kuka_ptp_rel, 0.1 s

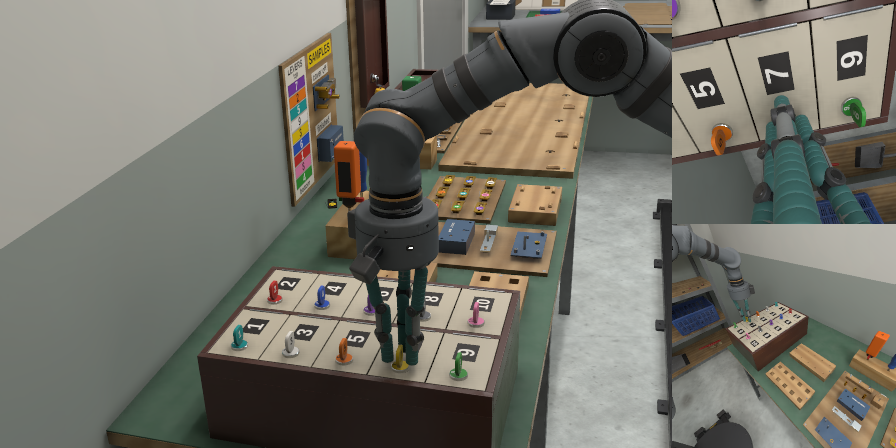R joints -67 57 46 75 -19 69 48, 562 224 157, 0 1 -100, -85 -53 0, 21. Torso joints 794. Base. Camera 315 1107 755, 31 -85 -41, -95 -32 -6

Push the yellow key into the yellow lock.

PTP_REL {A1 0.19, A2 -0.22, A3 -0.45, A4 -0.02, A5 -0.19, A6 0.56, A7 -0.16}
